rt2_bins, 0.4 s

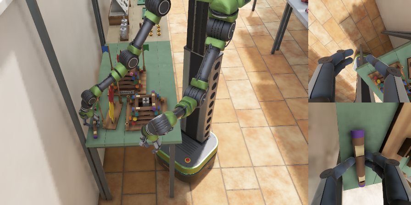R 667 -290 841, -14 23 -96, -80 54 25, 21, tips 0 -19 145, 12 20 146, -12 19 147. L 659 249 1083, 0 0 -100, 13 -99 0, 30, tips 0 24 146, 12 -23 147, -12 -23 147. Base. Camera 1201 845 2203, -49 -51 -71, -69 73 -4

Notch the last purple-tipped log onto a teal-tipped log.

0 128 128 128 128 128 128 249 128 144 120 128 116 122 128 116 122 128 128 128 128 128 128 194 128 128 128 128 128 128 128 128 128 128 128 128
